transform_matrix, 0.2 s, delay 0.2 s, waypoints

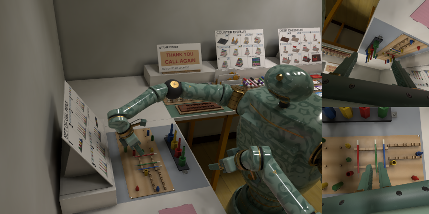R 576 -312 89, -43 17 -89, 9 99 14, 15. L 385 -7 196, -2 -71 -71, 100 -2 0, 80. Base. Camera 990 510 901, -45 -72 -53, -87 50 5
right matrix: -0.897 0.086 -0.433 0.576 0.014 0.986 0.166 -0.312 0.441 0.143 -0.886 0.089; gripper: 0.015
left matrix: 0.011 1.000 -0.017 0.385 0.707 -0.020 -0.707 -0.007 -0.707 -0.004 -0.707 0.196; gripper: 0.080
base: 0.000 0.000 0.000

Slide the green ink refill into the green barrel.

right matrix: -0.881 0.243 -0.406 0.594 0.218 0.970 0.108 -0.310 0.419 0.006 -0.908 0.066
left matrix: 0.012 1.000 -0.016 0.385 0.712 -0.020 -0.701 -0.007 -0.702 -0.003 -0.713 0.197
base: 0.000 0.000 0.001
